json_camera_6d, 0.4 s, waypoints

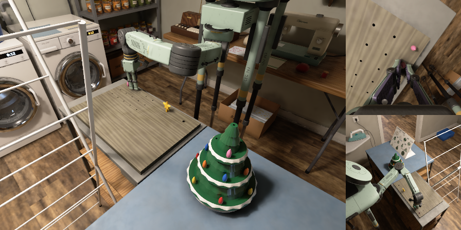R -196 -153 1044, 0 77 63, 24 -61 75, 12. Base. Camera 591, 1 -77 -63
{"arm": {"position": [-0.196, -0.153, 1.044], "rotation": [-0.970, -0.156, 0.186, 0.242, -0.613, 0.752], "gripper": 0.012}, "base": [0.000, 0.000, 0.000]}

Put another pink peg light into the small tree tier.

{"arm": {"position": [-0.195, -0.161, 1.036], "rotation": [-0.970, -0.156, 0.185, 0.242, -0.612, 0.752], "gripper": 0.006}, "base": [0.000, 0.000, 0.000]}
